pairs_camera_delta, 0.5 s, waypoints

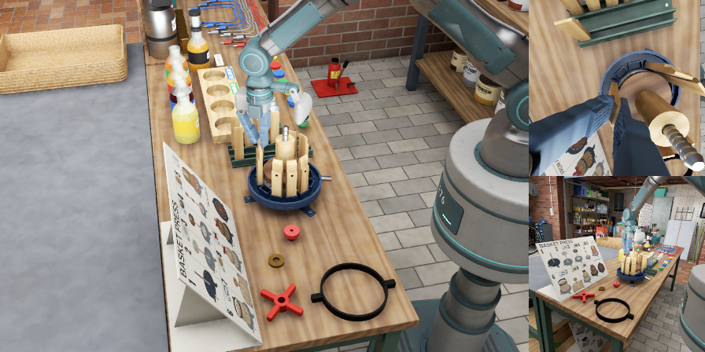R -7 -92 1439, 4 77 64, 95 17 -26, 6. Camera 1034, -1 -76 -65

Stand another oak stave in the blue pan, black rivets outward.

position x=+0 y=+9 z=+7 grip=-6
